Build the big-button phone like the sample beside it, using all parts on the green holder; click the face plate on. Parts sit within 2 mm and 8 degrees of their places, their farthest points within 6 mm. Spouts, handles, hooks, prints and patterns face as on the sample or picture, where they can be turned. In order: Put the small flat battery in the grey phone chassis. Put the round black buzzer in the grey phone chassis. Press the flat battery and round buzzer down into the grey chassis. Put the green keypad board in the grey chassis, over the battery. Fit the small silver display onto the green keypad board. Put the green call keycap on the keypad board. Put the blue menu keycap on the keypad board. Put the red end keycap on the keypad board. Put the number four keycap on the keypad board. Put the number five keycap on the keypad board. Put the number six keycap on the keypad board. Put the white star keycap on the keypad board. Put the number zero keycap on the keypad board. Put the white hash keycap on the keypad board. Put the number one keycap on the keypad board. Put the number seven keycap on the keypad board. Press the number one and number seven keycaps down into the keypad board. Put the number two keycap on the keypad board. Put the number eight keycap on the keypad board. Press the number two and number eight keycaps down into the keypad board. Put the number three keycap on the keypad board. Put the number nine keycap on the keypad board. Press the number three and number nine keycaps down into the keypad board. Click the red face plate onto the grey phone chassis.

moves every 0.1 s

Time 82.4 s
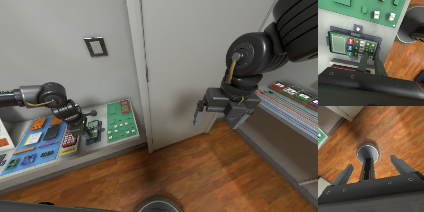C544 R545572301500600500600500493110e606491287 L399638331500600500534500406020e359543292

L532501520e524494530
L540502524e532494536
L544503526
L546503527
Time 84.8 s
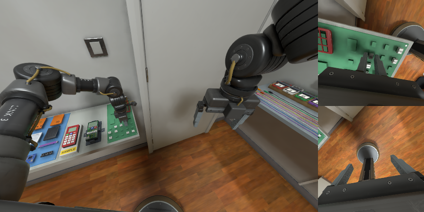C544 R545572301500600500600500493110e606492287 L444646359500600500534500406020e402547326

hold
hold
hold
L500499500
L500494500
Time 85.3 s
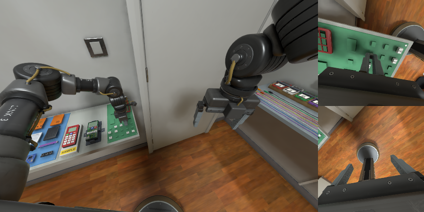C544 R545572301500600500600500493110e606492287 L444646358500600500534500406010e402547326

L499489500
L494489496
L486492491
L473492483
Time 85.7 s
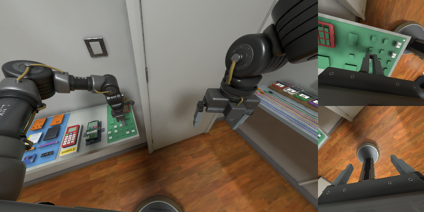C544 R545572301500600500600500493110e606492287 L440642356500600500534500406010e398544324

L462491476
L455492471
L452492470
L452493470
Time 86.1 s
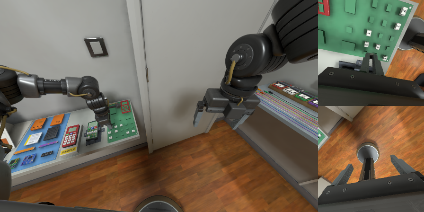C544 R545572301500600500600500493110e606492287 L422639345500600500534500406010e381542314

L454493471
L455495471
L458496473e467499464
L467499479
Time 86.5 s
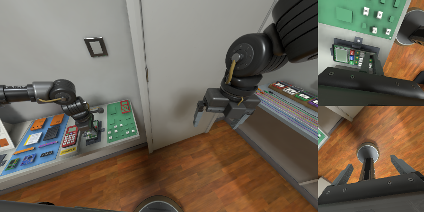C544 R545572301500600500600500493110e606491287 L404636333500600500534500406010e364541299

L478501486
L490504494500499501500
L497506499
L501505500
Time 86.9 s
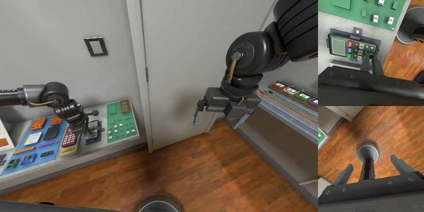C544 R545572301500600500600500493110e606491287 L400638331500600500535500406010e360542294

L501502500
hold
hold
L500502501
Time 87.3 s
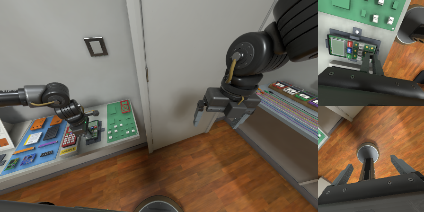C544 R545572301500600500600500493110e606491287 L400638331500600500535500406010e360542294

L501505501
L501509501
L501511501
L500508500
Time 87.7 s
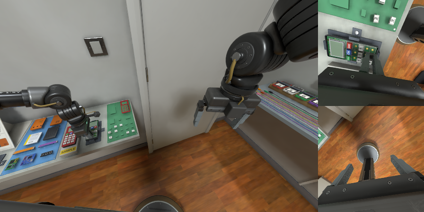C544 R545572301500600500600500493110e606491287 L400640332499600500535500406010e360544295

hold
hold
hold
L501503500
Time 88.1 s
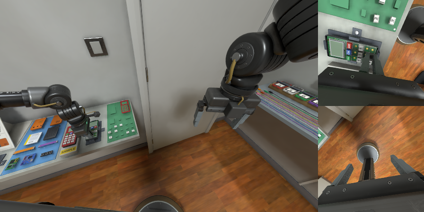C544 R545572301500600500600500493110e606491287 L400640332499600500535501406010e360544295

L501501500500500499510
L501500500500500499509
hold
hold
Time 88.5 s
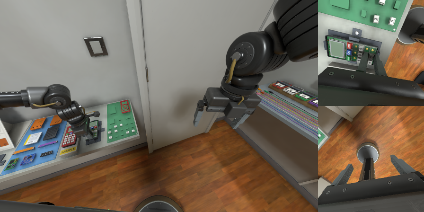C544 R545572301500600500600500493110e606491287 L401640331500600500535500406019e360544295

L500499499
L500495500
L501491501
L510492504
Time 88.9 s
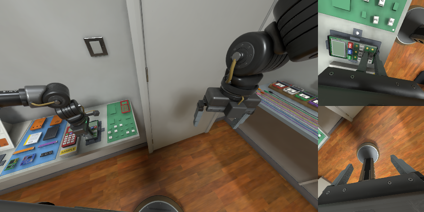C544 R545572301500600500600500493110e606491287 L401638331500600500535500406019e360543294

L521496508
L535501514e527495530
L545504519
L550507521
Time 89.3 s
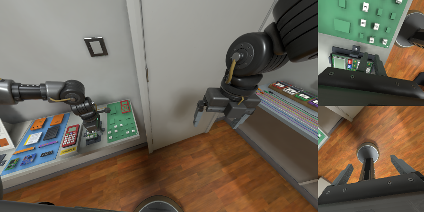C544 R545572301500600500600500493110e606491287 L416639338500600500535500406019e369541305

L549509520500501500500
L540509516
L529508511
L515507506
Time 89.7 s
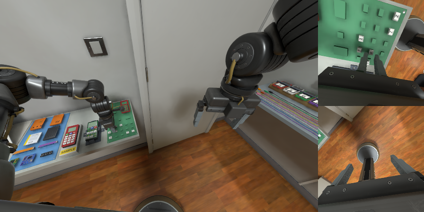C544 R545572301500600500600500493110e606491287 L431642344500600500534500406019e383544317

L505507502
hold
hold
hold
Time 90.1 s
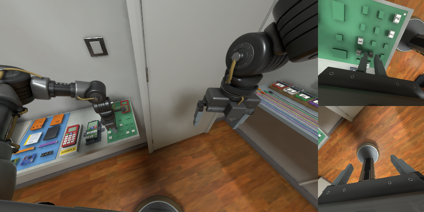C544 R545572301500600500600500493110e606491287 L431644344500600500534500406019e385545318

hold
L500503500
L499506500
L499506499
hold
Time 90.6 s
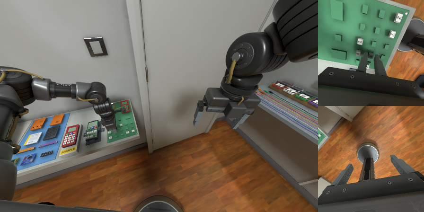C544 R545572301500600500600500493110e606491287 L431646344500600500534500406019e385546318

L500500500
L500499500500500500487
hold
L500500500
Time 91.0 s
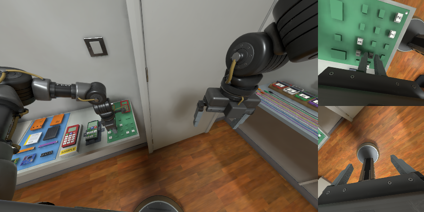C544 R545572301500600500600500493110e606491287 L431646344500600500534500406012e385546318

hold
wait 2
L500499500
L500495500
L499490499
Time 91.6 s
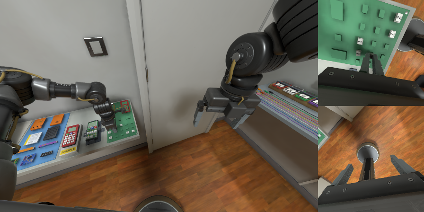C544 R545572301500600500600500493110e606491287 L431645344500600500534500406010e385546318

L492488496
L482488492e485488488
L470488487e477488481
L462488483e469491474
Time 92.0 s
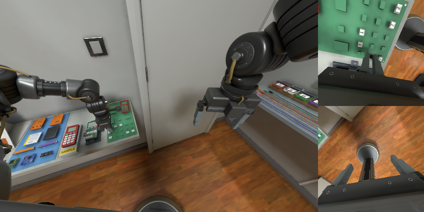C544 R545572301500600500600500493110e606491286 L424640341500600500534500406010e379541313

L457489482500499500500e465496469
L458491482
L465495485
L476499489
